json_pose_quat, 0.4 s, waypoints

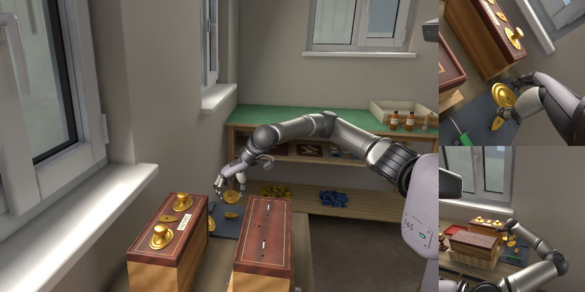R 509 -276 138, 0 1 -100, 99 -11 0, 42, tips 13 11 104, 20 65 105, 5 66 105, -8 36 47. Base. Camera 676 578 603, -14 -93 -34, -99 15 0
{"arm": {"position": [0.509, -0.276, 0.138], "rotation": [0.002, -0.746, -0.666, -0.002], "gripper": 0.042, "thumb": [0.013, 0.011, 0.104], "index": [0.020, 0.065, 0.105], "middle": [0.005, 0.066, 0.105], "ring": [-0.008, 0.036, 0.047]}, "base": [0.000, 0.000, 0.000]}

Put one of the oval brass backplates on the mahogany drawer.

{"arm": {"position": [0.476, -0.201, 0.214], "rotation": [0.001, -0.791, -0.612, 0.001], "gripper": 0.027, "thumb": [0.014, 0.025, 0.102], "index": [0.020, 0.058, 0.104], "middle": [0.005, 0.058, 0.103]}}
